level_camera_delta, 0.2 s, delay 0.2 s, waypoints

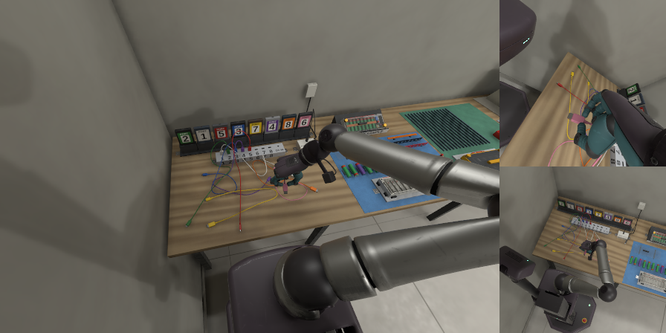R 121 591 374, 4 100 1, -100 5 -3, 4, tips 18 34 106, 18 60 108, 7 46 62, -10 43 56, -22 42 50. Base. Camera 762, 0 79 61, 100 0 0

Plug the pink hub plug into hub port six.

R480474503508498500496t501512493i503487492m500499499r500501500l500500500 B499500500
